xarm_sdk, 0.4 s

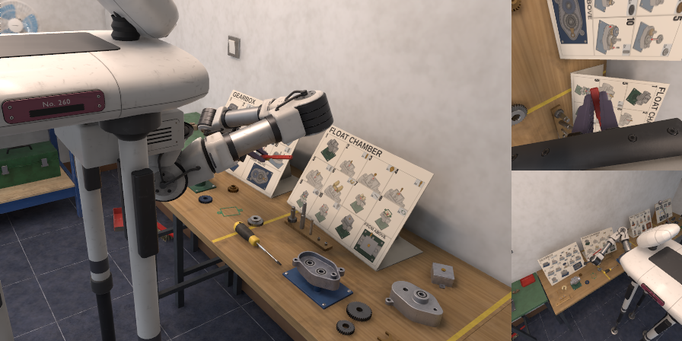R 660 173 183, 78 -14 -61, 62 24 75, 11. Base. Camera -163 -848 753, 56 71 -43, 80 -60 6
arm.set_servo_cartesian([660.4, 172.6, 182.8, 129.0, 15.8, 92.5])
arm.set_gripper_position(83)
base.move(0.0, 0.0, 0.0)

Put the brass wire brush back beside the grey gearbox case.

arm.set_servo_cartesian([695.8, 96.4, 185.5, 137.1, -7.8, 67.4])
arm.set_gripper_position(0)
base.move(0.1, 0.0, 0.0)
